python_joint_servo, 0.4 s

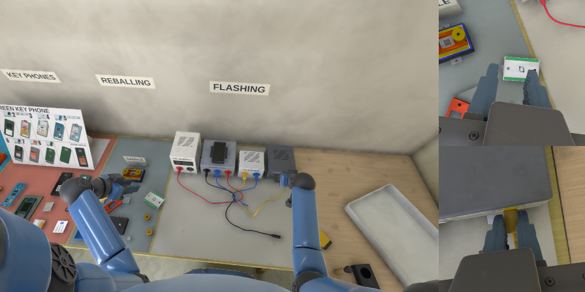R joints 5 2 88 3 -60 -6, 554 -252 52, 50 -1 -86, -1 -100 1, 16. L joints 44 -5 113 33 -96 -67, 416 374 161, 49 -28 -82, -50 -87 0, 33. Torso joints 832. Base. Camera 97 7 897, 59 5 -81, 9 -100 0
right.servo_j([0.096, 0.034, 1.530, 0.047, -1.042, -0.105])
right.gripper.move(0.016)
left.servo_j([0.765, -0.085, 1.976, 0.575, -1.683, -1.161])
left.gripper.move(0.033)
torso.move(0.832)
base.move(0.000, 0.000, 0.000)

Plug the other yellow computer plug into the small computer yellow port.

right.servo_j([0.098, 0.060, 1.492, 0.057, -1.001, -0.110])
right.gripper.move(0.000)
left.servo_j([0.756, -0.079, 1.967, 0.571, -1.679, -1.155])
base.move(0.000, 0.000, 0.001)
